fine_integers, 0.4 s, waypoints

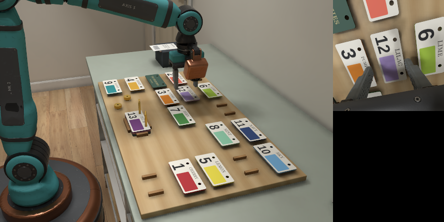R 615 166 66, 0 0 -100, 92 40 0, 62. Camera 665 -916 565, -10 87 -49, 99 11 0
61500,16581,6606,17223,26224,-28,6196

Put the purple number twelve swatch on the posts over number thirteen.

61794,17014,3762,17274,26293,-1,6196
